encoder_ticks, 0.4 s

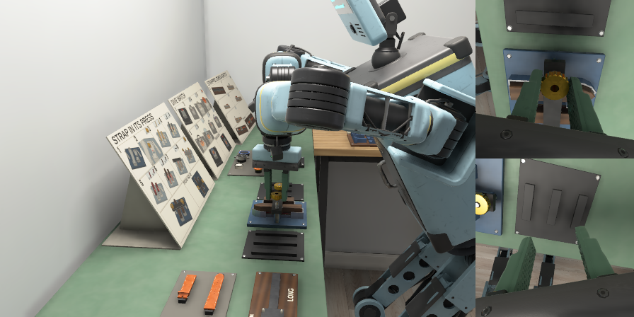R joints 135 29 -95 122 104 -85 70, 379 -81 132, 0 0 -100, 38 -93 0, 46. L joints 141 40 -112 127 100 -74 160, 391 154 85, 0 0 -100, 98 -22 0, 29. Torso joints 394. Base. Camera 379 1186 500, 10 -95 -30, -100 -10 -2
3581,2379,965,3439,3233,1080,2839,46,3650,2505,774,3494,3190,1203,3865,29,394,0,0,2048

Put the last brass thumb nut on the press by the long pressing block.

3581,2379,965,3439,3232,1081,2839,46,3640,2498,772,3494,3178,1210,3874,0,394,0,0,2048
